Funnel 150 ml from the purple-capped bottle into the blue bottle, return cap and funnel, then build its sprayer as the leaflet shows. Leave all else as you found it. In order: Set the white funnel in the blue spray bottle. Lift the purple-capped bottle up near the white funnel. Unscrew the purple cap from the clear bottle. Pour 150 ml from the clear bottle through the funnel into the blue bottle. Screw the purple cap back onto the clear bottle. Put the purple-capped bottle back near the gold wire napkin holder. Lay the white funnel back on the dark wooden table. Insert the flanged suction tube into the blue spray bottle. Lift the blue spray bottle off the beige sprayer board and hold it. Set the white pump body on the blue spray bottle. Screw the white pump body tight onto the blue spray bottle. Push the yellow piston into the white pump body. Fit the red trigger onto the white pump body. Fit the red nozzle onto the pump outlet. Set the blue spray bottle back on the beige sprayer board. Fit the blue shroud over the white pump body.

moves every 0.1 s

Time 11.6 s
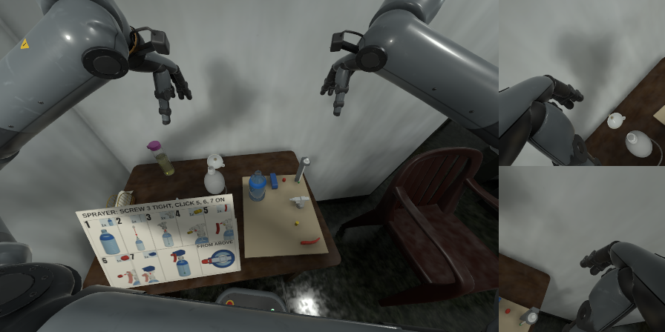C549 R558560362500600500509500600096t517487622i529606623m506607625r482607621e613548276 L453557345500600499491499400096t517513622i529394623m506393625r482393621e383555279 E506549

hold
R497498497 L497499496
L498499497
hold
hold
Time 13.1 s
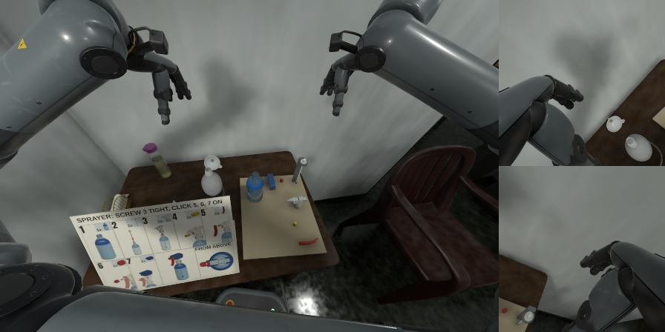C549 R557560362500600500509500600096t517487622i529606623m506607625r482607621e614548277 L453557345500600500491500400096t517513622i529394623m506393625r485426618e383555280 E506549

Lr502535452
hold
hold
Lr500499495
L500500501500502500500t500495501i500504501m500505500r500499496
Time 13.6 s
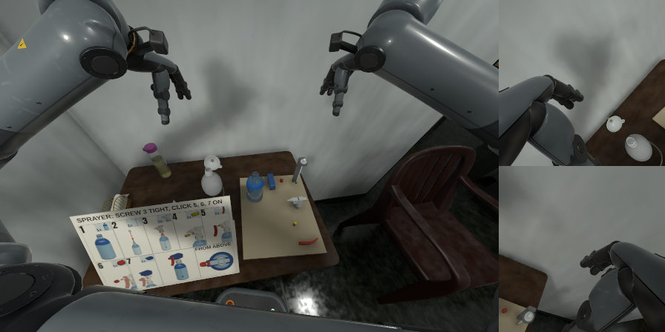C549 R557560362500600500509500600096t517487622i529606623m506607625r482607621e614548277 L453557345500600500491500400096t517513622i529394623m506393625r487461570e383555280 E506549

L499500505501505502500t500490502i499510501m500511500
L499500508501509503500t500487502i499511501m500512500
L499501510502514504500t500488501i499512500m500512500
L498502510503517505500i499511500m500512500
L498503509503518505500i499512500m500512500
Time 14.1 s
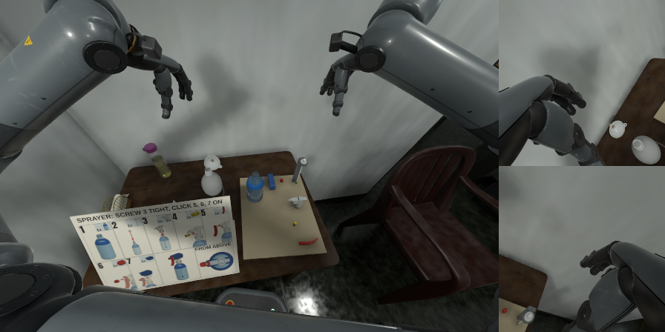C549 R557560362500600500509500600096t517487622i529606623m506607625r482607621e614548277 L452557349494600503471501404072t517499625i528410625m506409625r487460567e383556280 E506549

L498505509503518504500i499512500m500512500
L498506509503517504500t500498498i499512500m500512500
L498507510503517505500t500492499i499506500m500510500
L498509510504518505500t500489500i500505500m500505500
L498511510504518505500t500489500i500503500m500503500
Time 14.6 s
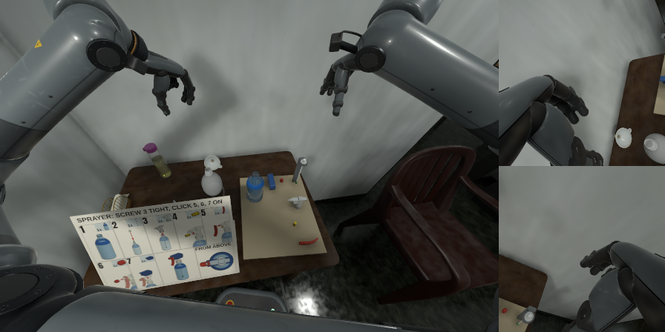C549 R557560362500600500509500600096t517487622i529606623m506607625r482607621e614548277 L451561355488599512441502419049t517490624i526424625m506425625r487460567e383559280 E506549

L498512510503517505500t500494500i500501500m500501500
L497512510503517504500t500494499i500505499m500505499r500500499
L497514510503518504500t500499500i500501500m500501500r500499500
L497515510503518505500t500496500r500499500
L498517510503518505500t500491499i500504499m500503499r500500499
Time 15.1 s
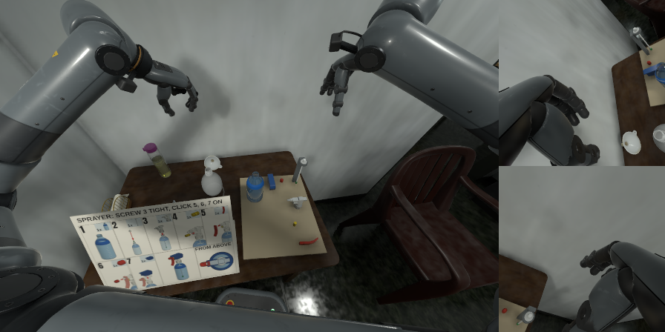C549 R557560362500600500509500600096t517487622i529606623m506607625r482607621e614548277 L450568361485596522418500443038t517483624i526427625m506428624r487459567e384564280 E506549

L497518511504517505500t500499500i500499500m500499500r500501500
L497520511504517504500t500499500i500499500
L497521511503518504500r500500501
L497522511503518505500
L497524511504518505500
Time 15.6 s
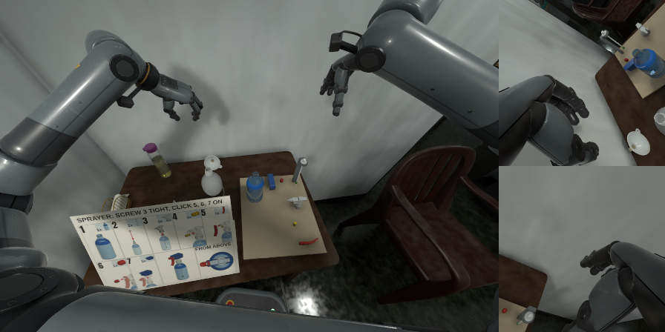C549 R557560362500600500509500600096t517487622i529606623m506607625r482607621e614548277 L448579367486593533404495473036t517480623i526427625m506427624r487460567e386569281 E506549

L497525511504517505500
L497526510504517504500
L497527511504518504500
L497530511504518505500
L497530512504517505500
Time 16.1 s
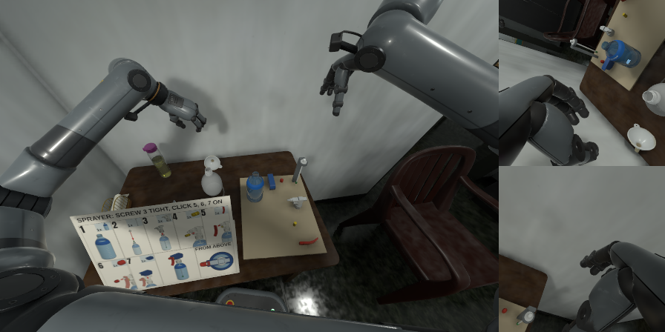C549 R557560362500600500509500600096t517487622i529606623m506607625r482607621e614548277 L446593374491590544401487506036t517480623i526427625m506427624r487460567e389574283 E506549

L497531512504517505500
L497532512504517505500
L497535511504518505500
L497536511504518505500
L497537512504517505500
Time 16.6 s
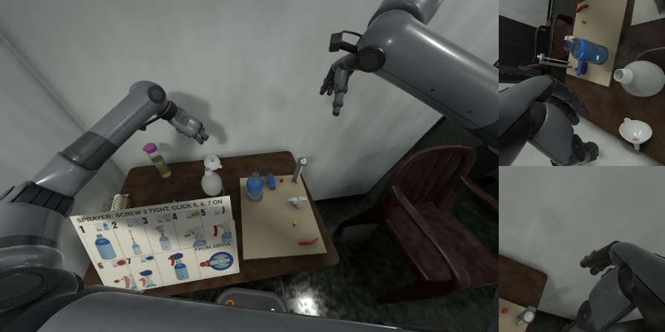C549 R557560362500600500509500600096t517487622i529606623m506607625r482607621e614548277 L445612380499586551410478536036t517480623i526427625m506427624r487460567e394579287 E506549

L497538512505517505500
L498540512505517505500
L498541512504517505500
L498542512504518505500
L498543512505518505500
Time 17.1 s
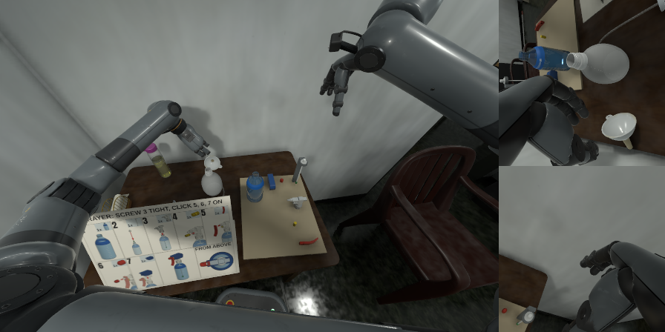C549 R557560362500600500509500600096t517487622i529606623m506607625r482607621e614548277 L444633387510582556428467561036t517480623i526427625m506427624r487460567e402584293 E506549

L498540511505515505500
L498532509503512504500
L499521506502508503500
L500509502
hold
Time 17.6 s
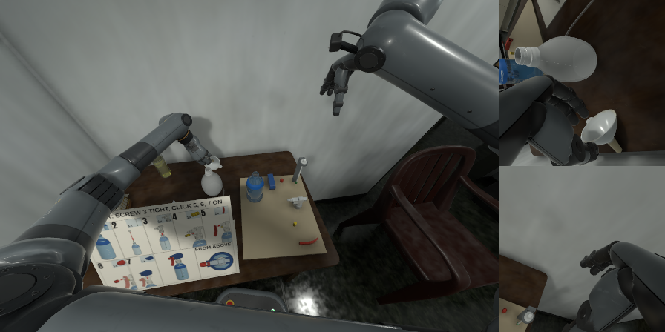C549 R557560362500600500509500600096t517487622i529606623m506607625r482607621e614548277 L444648391516580558443460572036t517480623i526427625m506427624r487460567e410587297 E506549

hold
hold
hold
L499505504
L499511508
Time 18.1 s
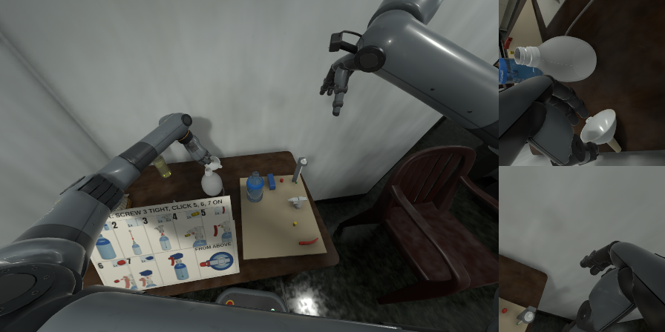C549 R557560362500600500509500600096t517487622i529606623m506607625r482607621e614548277 L443649392516580558443459572036t517480623i526427625m506427624r487460567e411587298 E506549

L500515512
L500518513500499500500
L501516512
L502513509
L502509507
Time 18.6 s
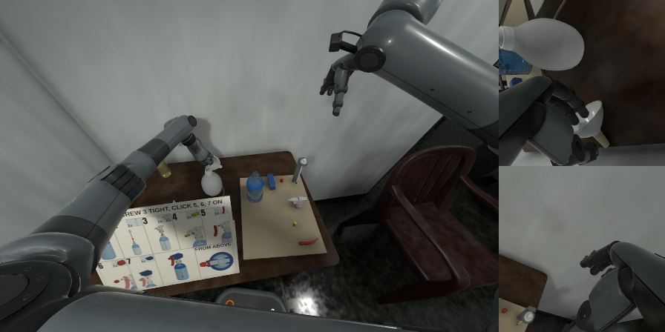C549 R557560362500600500509500600096t517487622i529606623m506607625r482607621e614548277 L443657398516580558443460571036t517480623i526427625m506427624r487460567e422585304 E506549

L502507505
hold
hold
hold
hold
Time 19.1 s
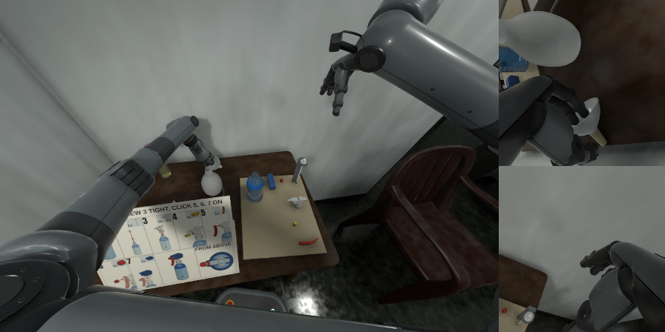C549 R557560362500600500509500600096t517487622i529606623m506607625r482607621e614548277 L444659399516580558443459571036t517480623i526427625m506427624r487460567e427584307 E506549

hold
Lt500495500i500504500m500505500
hold
Lt500495500i500504500
Lt500496500i500504500m500505500
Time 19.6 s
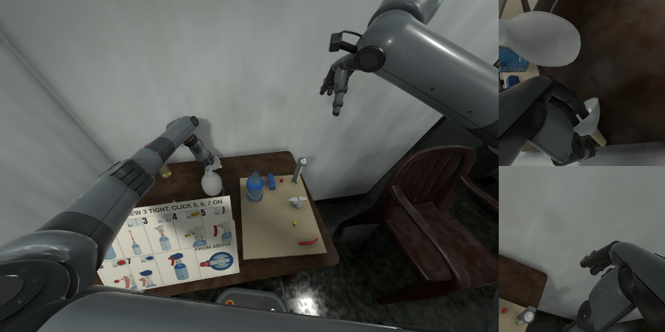C549 R557560362500600500509500600096t517487622i529606623m506607625r482607621e614548277 L444659399515580558443459571026t517475623i526431625m506432624r487460567e427584306 E506549

Lt500496500i500504500m500505500
Li500504500
Lt500497500i500505500m500505500
Lt500496500i500505500m500505500
Li500505500m500505500
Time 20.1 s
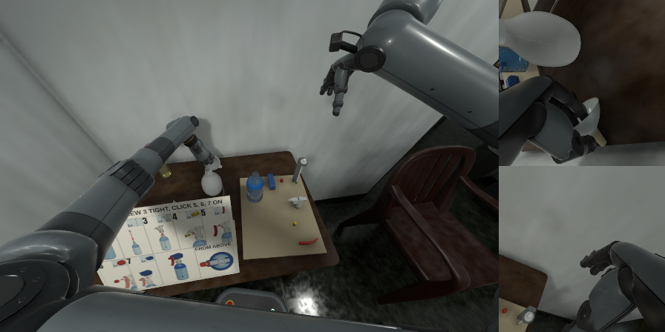C549 R557560362500600500509500600096t517487622i529606623m506607625r482607621e614548277 L444659399515580558443459571014t517470624i525438625m506440624r487460567e427584306 E506549

Lt499496500i500505500m500505500
Lt499496500i500505500m500505500
Lt500496500i500505500m500505500
Lt500496500i500505500m500505500
Lt500496500i500505500m500504500
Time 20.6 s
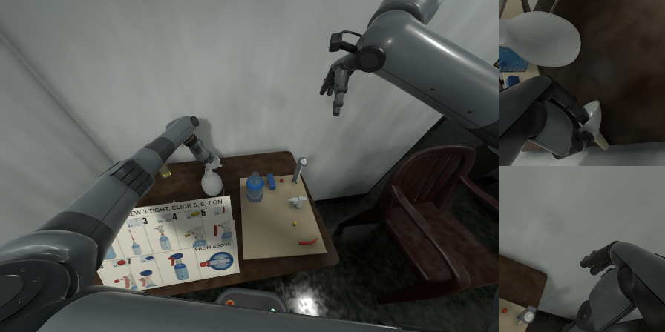C549 R557560362500600500509500600096t517487622i529606623m506607625r482607621e614548277 L444659399515580558443459571002t517465624i524445625m506446625r487460567e427584306 E506549

Lt500495500i500505500
Lt501496499i500502499m500502499
Lt501489496i500505497m500505497r500500497
Lt502482493i499508496m500508495
Lt502481492i499509496m500508495r500500497
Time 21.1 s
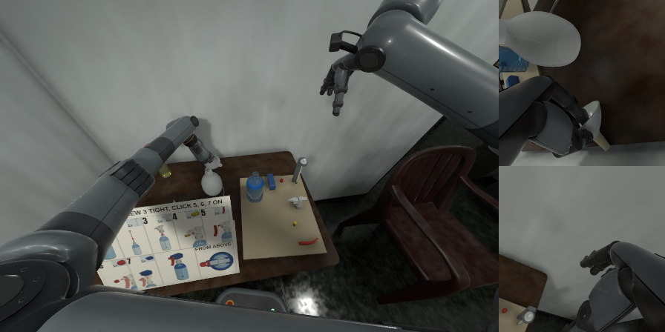C549 R557560362500600500509500600096t517487622i529606623m506607625r482607621e614548277 L444659399515580558443459571000t517462623i524446624m506448624r487460564e427584306 E506549

Li499510496m500509495r500500497
Lr500500497
Lr500500497
Lr500500497
L500497499
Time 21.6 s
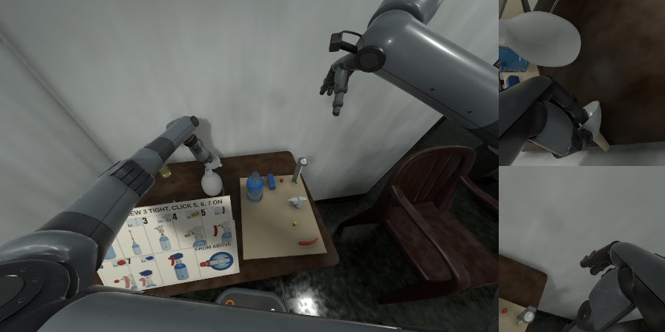C549 R557560362500600500509500600096t517487622i529606623m506607625r482607621e614548277 L444659399515580558443459571000t517462623i524446624m506448624r487460560e427584307 E506549

L499492498r500499497
L498484496
L500475493499500499500
L506467489495499497500r500499499
L515459486490498495500e487488501
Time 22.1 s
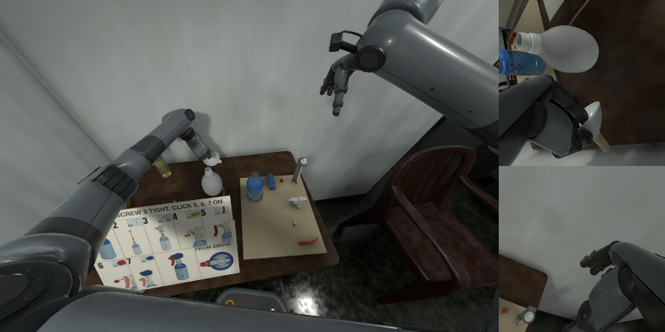C549 R557560362500600500509500600096t517487622i529606623m506607625r482607621e614548277 L446646395517582554441464572000t517462623i524446624m506448624r487458557e418584303 E506549

L522456484486497494500
L526456482484497493500
L529458480483497493500
L530461478483497493500
L532464477483497493500
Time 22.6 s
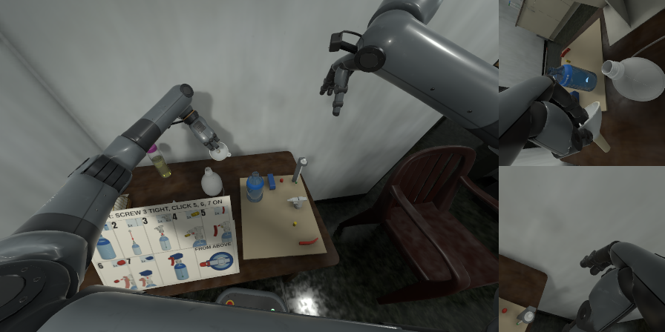C549 R557560362500600500509500600096t517487622i529606623m506607625r482607621e614548277 L460624384525592531433493574000t517462623i524446624m506448624r487458557e416579305 E506549

L534467476483497492500
L535470475483497492500
L534474475482497492500
L534479475482497492500
L534483476483497492500e505505500
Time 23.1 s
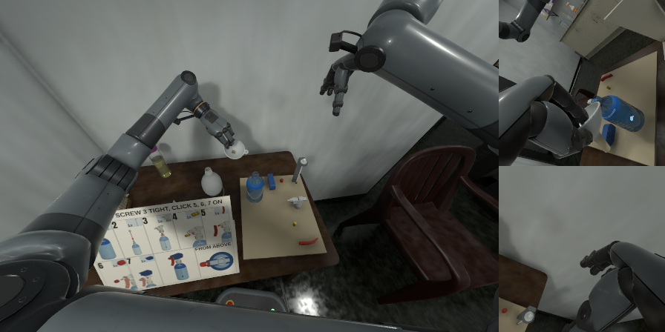C549 R557560362500600500509500600096t517487622i529606623m506607625r482607621e614548277 L479610370536593503430525567000t517462623i524446624m506448624r487458557e419579306 E506549

L532488476483496493500e504507499
L531491477483496493500e505510497
L530496478483497492500
L528501479483497492500
L523505483485497493500
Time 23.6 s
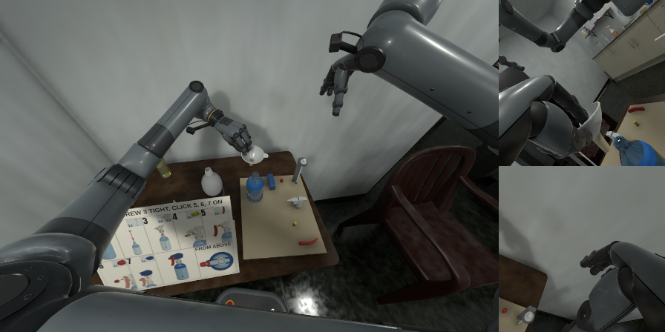C549 R557560362500600500509500600096t517487622i529606623m506607625r482607621e614548277 L496608357549585478431552550000t517462623i524446624m506448624r487458557e422585304 E506549

L517506488488497495500
L510504492493498497500
L504502496
L501500499499500499500
hold
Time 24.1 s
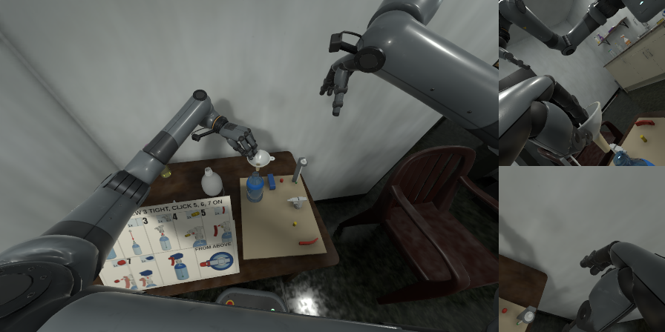C549 R557560362500600500509500600096t517487622i529606623m506607625r482607621e614548277 L500609354553580471433560544000t517462623i524446624m506448624r487458557e423589302 E506549

hold
L497502500
L495505499
L494509498499500500500
L495512499
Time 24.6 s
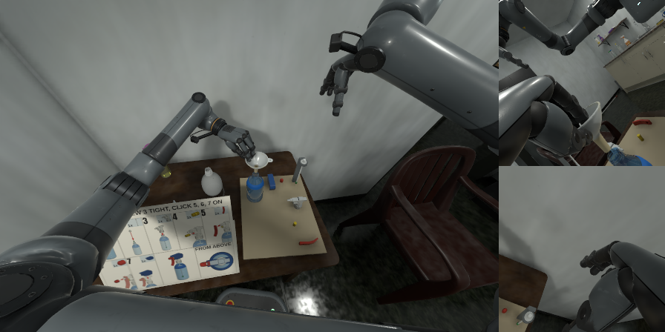C549 R557560362500600500509500600096t517487622i529606623m506607625r482607621e614548277 L498612354553580471433560543000t517462623i524446624m506448624r487458557e423590302 E506549

L497515499
L499516500
L501516499
L500515499
L500513500
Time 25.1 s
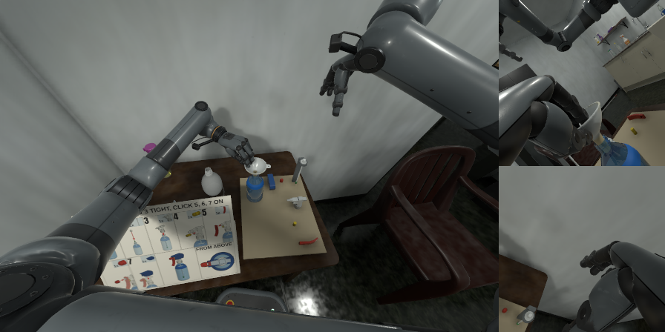C549 R557560362500600500509500600096t517487622i529606623m506607625r482607621e614548278 L497620354553580471433560543000t517462623i524446624m506448624r487458557e424592302 E506549

L500510501
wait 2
L501503501
hold
R500501503 Lt502487495i499508497m500507497r500499499
R499501503 L500502502t501495499i500503499m500502499r500500499
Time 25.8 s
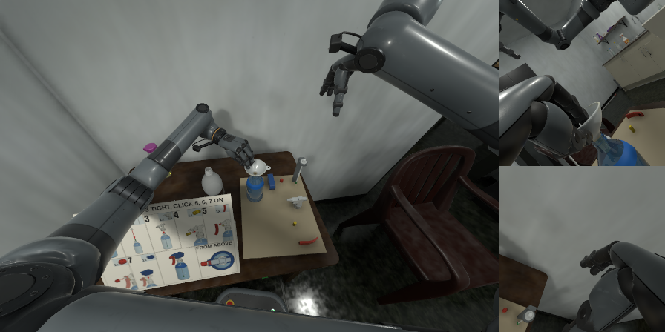C549 R557560362500600500509500600096t517487622i529606623m506607625r482607621e614548278 L497621354553580471433560543000t517462623i524446624m506448624r487458557e425593302 E506549

Lt500501500i500499500m500499500r500501500
Lt500501500r500501501
Lt500501500i500498500m500498500
Lt500502500i500497500m500498500
Lt500506500i501493500m500492500r500500501
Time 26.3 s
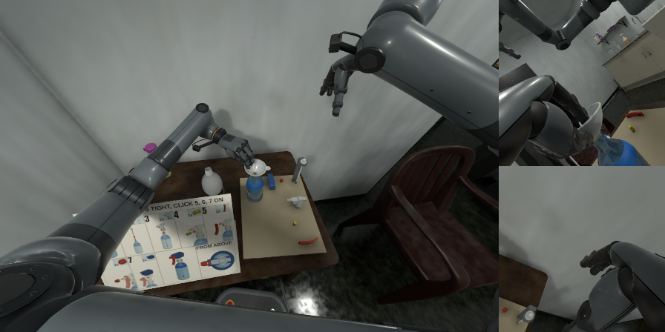C549 R557560362500600500509500600096t517487622i529606623m506607625r482607621e614548278 L497621354553580471433560543003t517465623i524444625m506445625r487458557e425593302 E506549

Lt500510500i501490500m500488500r500501505
Lt500507500r500502506
Lr500501506
Lr500500505
Li500499500
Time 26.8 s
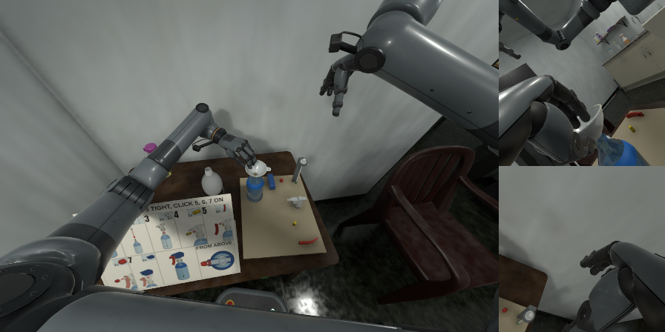C549 R557560362500600500509500600096t517487622i529606623m506607625r482607621e614548278 L497621354553580471433560543022t517473623i525434625m506434625r487460564e425593302 E506549

L500501502r500500502
L496495504
L491488507
L488484508e493489505
L487483507
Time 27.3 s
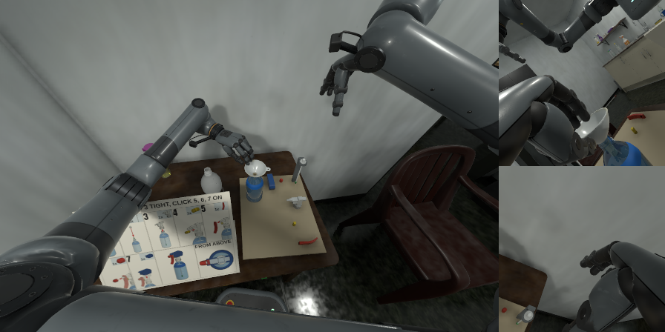C549 R557560362500600500509500600096t517487622i529606623m506607625r482607621e613548277 L494617355552580471433560543023t517473623i525434625m506433625r487460566e423590302 E506549

R498499500 L490488504
R499499499
hold
hold
hold
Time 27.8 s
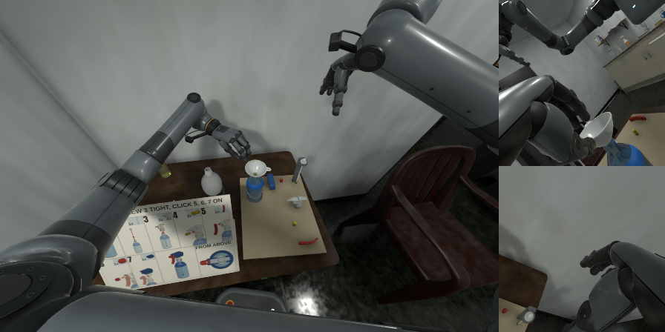C549 R557560362500600500509500600096t517487622i529606623m506607625r482607621e613548278 L492614357553580471433560543023t517473623i525434625m506433625r487460566e422588303 E506549

R500501500 L500500500
L499494502t500506500i501494500m500494500
R501500499 L498484506t500512500i501488500m500488500
L497476510500496502500t500517500i502484500m500484500
L495473511498489503500t500518500i502482500m500482500
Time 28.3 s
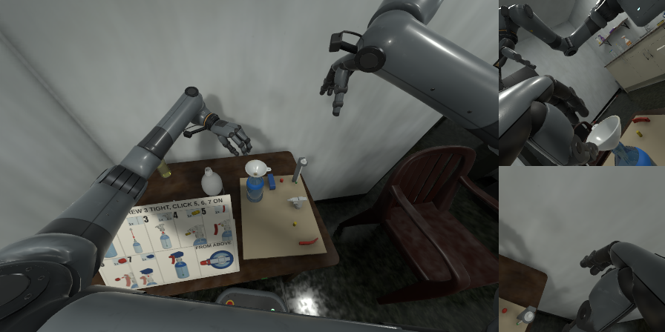C549 R557560362500600500509500600096t517487622i529606623m506607625r482607621e614548277 L491608359552580472431559542043t517483623i526423625m506423625r487460566e422586304 E506549

L492473511497484503500t500515500i501486500m500486500
L490476510497483503500
L490479509497483504500
L490481508497482504500
L489483508497482503500
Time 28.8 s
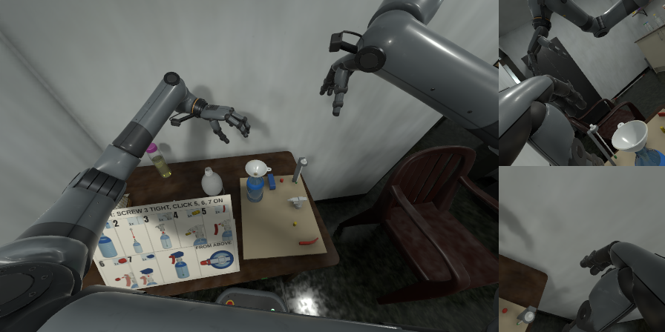C549 R557560362500600500509500600096t517487622i529606623m506607625r482607621e614548277 L487595365553583484418556514072t516498623i528409625m506409625r487460566e411584299 E506549

L488485508496482503500e477494487
L486487508496482503500e477493487
L485489507497483503500e478493486
L485492506497483503500
L485493506497482503500
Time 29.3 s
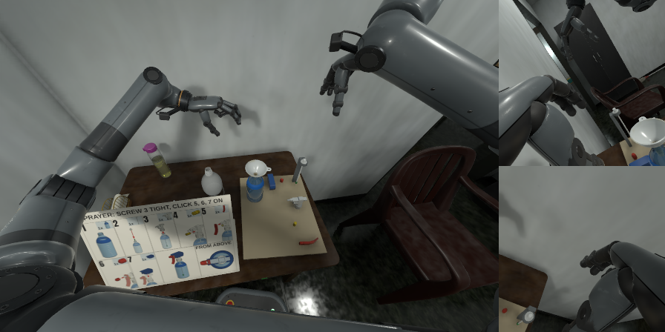C549 R557560362500600500509500600096t517487622i529606623m506607625r482607621e614548277 L479588370552586496415550483072t516498623i528409625m506409625r487460566e399581292 E506549

L483495506497482503500
L482496506497482503500
L481498505496482503500
L481500505496483503500
L481500505497483503500
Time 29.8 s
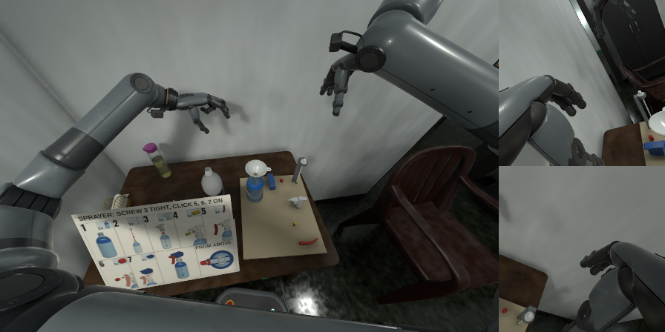C549 R557560362500600500509500600096t517487622i529606623m506607625r482607621e614548277 L469587373546589506424543452072t516498623i528409625m506409625r487460566e389576283 E506549

L480502504497482503500
L479503503496482502500
L478504504496482502500
L477505504496483503500e488481486
L477507504496483503500e489482486
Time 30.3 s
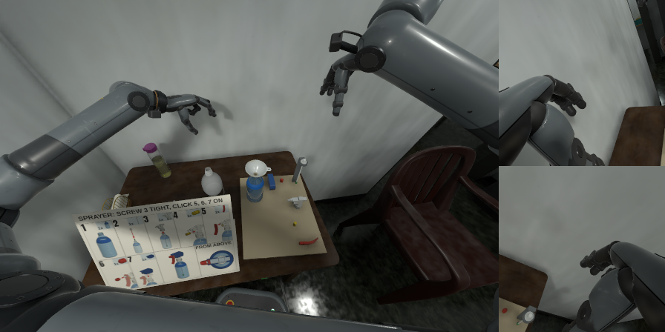C549 R557560362500600500509500600096t517487622i529606623m506607625r482607621e614548277 L457589376538591514442535427072t516498623i528409625m506409625r487460566e382568274 E506549

L477507504496482503500e491488486
L476508503496482503500e493490488
L475508503496483502500
L475509503496483502500
L474510503495482503500
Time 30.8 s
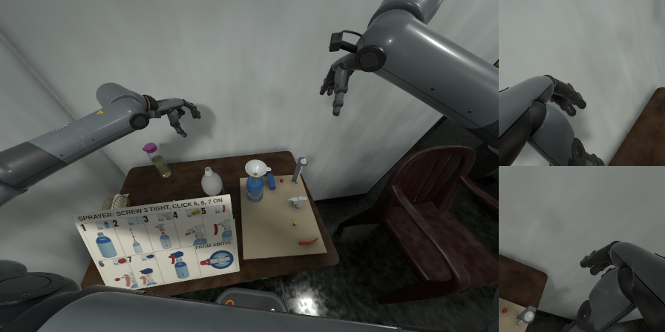C549 R557560362500600500509500600096t517487622i529606623m506607625r482607621e614548277 L443593378529594518468527409072t516498623i528409625m506409625r487460566e378562268 E506549

L474511503495482503500
L474511503495482503500
L473511503495483503500
L472511503495483503500
L472511503495482503500
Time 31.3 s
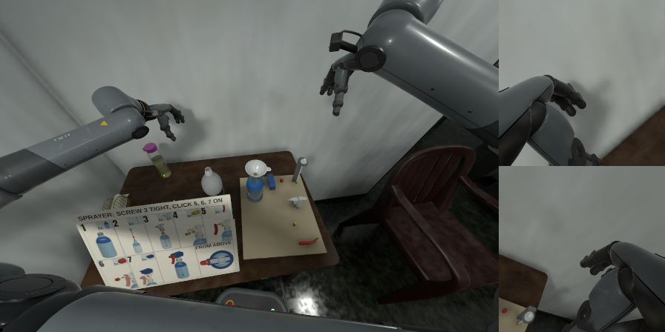C549 R557560362500600500509500600096t517487622i529606623m506607625r482607621e614548277 L428599379518597516498517401072t516498623i528409625m506409625r487460566e377562266 E506549

L472511504495482503500
L472511504495483503500
L471511503495483503500
L471511503495483503500
L471511504495483503500
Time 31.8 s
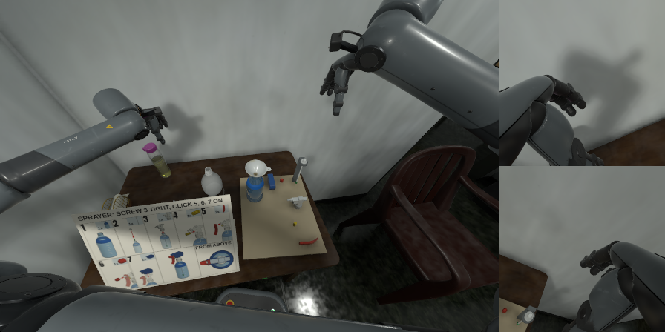C549 R557560362500600500509500600096t517487622i529606623m506607625r482607621e614548277 L412605381509599511530508405072t516498623i528409625m506409625r487460566e378565268 E506549

L471511504494483503500
L470509504494483503500
L469510504494483503500
L471508504495484503500
L475507504496488503500
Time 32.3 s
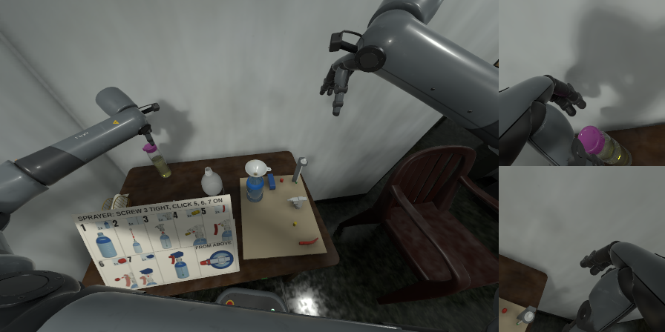C549 R557560362500600500509500600096t517487622i529606623m506607625r482607621e614548277 L396611382502600502558501418072t516498623i528409625m506409625r487460566e381568274 E506549

L482504502498493502500
L492502500499497501500
hold
hold
hold
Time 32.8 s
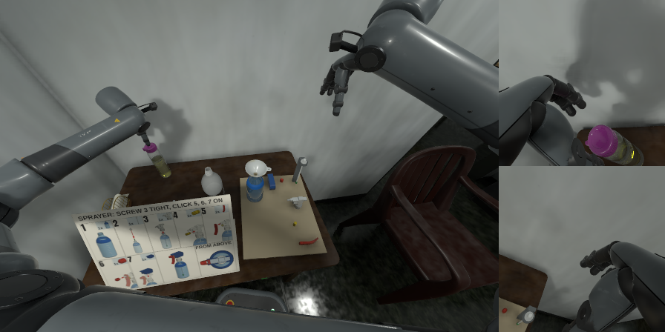C549 R557560362500600500509500600096t517487622i529606623m506607625r482607621e614548277 L391612383500600500563500423072t516498623i528409625m506409625r487460566e382568275 E506549

L500506500
L500513500e500501499
L500520500
L500522500
L501521499
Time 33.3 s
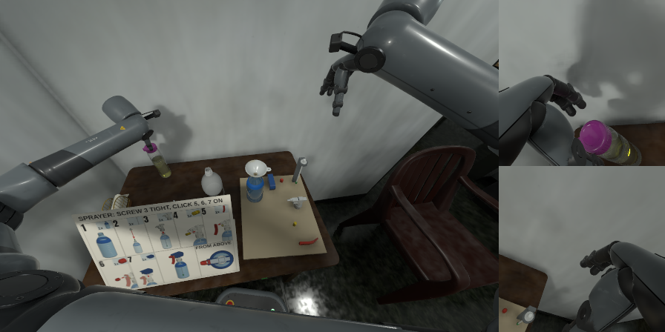C549 R557560362500600500509500600096t517487622i529606623m506607625r482607621e614548277 L391620383500600500563500422072t516498623i528409625m506409625r487460566e383571275 E506549

L501516500
L500512500
L500509500
hold
hold
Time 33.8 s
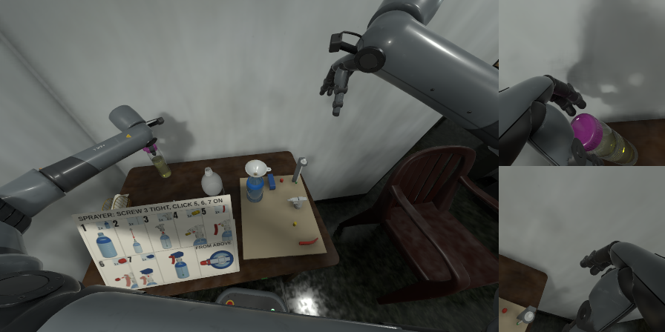C549 R557560362500600500509500600096t517487622i529606623m506607625r482607621e614548277 L391626383500600500563500422072t516498623i528409625m506409625r487460566e384573275 E506549

L500500499
hold
Lt500496500i500503500m500503500
Lt500494500i500505500m500505500
Lt500494500
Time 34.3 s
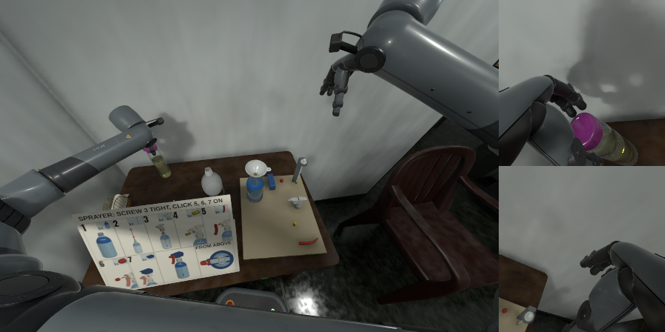C549 R557560362500600500509500600096t517487622i529606623m506607625r482607621e614548277 L391626383500600500563500422065t516494623i527413625m506412625r487460566e383573275 E506549

Lt500494500i500505500m500505500
Lt500495500i500505500m500505500
Lt500495500i500505500m500505500
Lt500496500i500505500m500505500
Lt500496500i500505500m500505500
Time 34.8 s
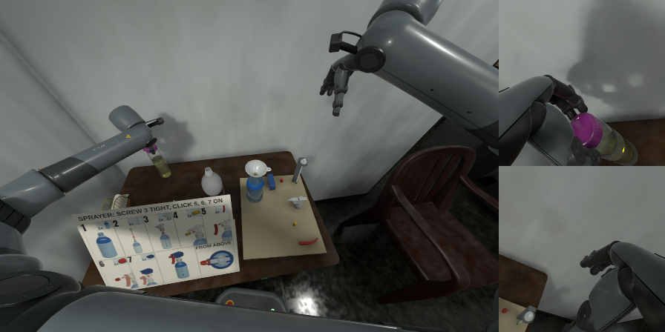C549 R557560362500600500509500600096t517487622i529606623m506607625r482607621e614548277 L391626383500600500563500422051t517487623i527420625m506420625r487460566e383573275 E506549

Lt500496500i500505500m500505500
Lt500496500i500505500m500505500
Lt500496500i500505500m500505500
Lt500496500i500505500m500505500
Lt500501500i500499500m500505500
